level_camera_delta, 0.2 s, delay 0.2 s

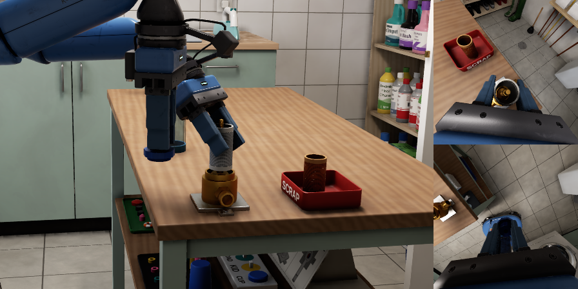R -69 228 942, 0 100 0, -15 0 -99, 25. L 25 298 1193, 54 76 -35, -53 0 -85, 43. Base. Camera 408, 1 24 97, 100 -3 0

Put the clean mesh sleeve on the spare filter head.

R500500500500500500489 L499503501500500500496 B500500500
